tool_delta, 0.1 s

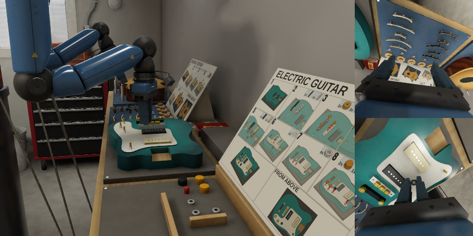R -98 270 898, 0 100 -1, -29 -1 -96, 17. L -248 204 1315, 35 93 12, -33 0 94, 94. Base. Camera 1260, 0 28 96, 100 -1 0

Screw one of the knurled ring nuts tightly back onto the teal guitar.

R460466500501499461491 L500500500 B500500500
